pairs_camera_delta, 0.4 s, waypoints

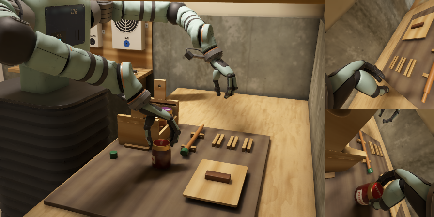R -5 91 926, 3 99 13, 99 -5 13, 41, tips 12 14 104, 21 66 105, 5 67 105. L 197 -48 1129, 0 94 33, -76 -21 61, 18, tips 12 -23 105, 20 -54 106, 6 -54 105. Base. Camera 1272, 0 -94 -33

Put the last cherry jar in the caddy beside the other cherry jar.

R: position x=+1 y=-48 z=-16 rotation rx=+0.0 ry=+0.0 rz=+0.1 grip=-15 thumb thumb_x=+6 thumb_y=+42 thumb_z=-18 index index_x=-3 index_y=-23 index_z=-6 middle middle_x=+0 middle_y=-23 middle_z=-8 | L: position x=+0 y=+0 z=+0 grip=-1 thumb thumb_x=+0 thumb_y=+0 thumb_z=-1 index index_x=+0 index_y=+0 index_z=-1 middle middle_x=+0 middle_y=+0 middle_z=+0 | base forward=+0 left=+0 turn_left=+0.0
